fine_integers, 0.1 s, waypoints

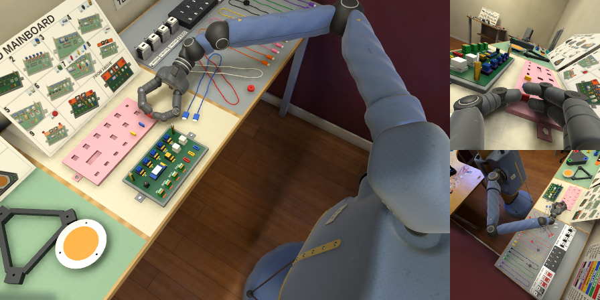R 769 -57 770, -6 96 -26, 95 14 29, 6, tips 0 -18 160, 15 6 159, -15 16 160. Base. Camera 233 352 1618, 27 -44 -85, -83 -56 3
76865,-5732,76968,-11500,-16783,-12247,616,0,-1757,15967,1517,617,15889,-1517,1601,16031,0,0,0

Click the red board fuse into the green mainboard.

76941,-5811,76921,-11505,-16781,-12239,1212,0,-2111,15950,1517,972,15890,-1517,1924,16015,-3,-5,3
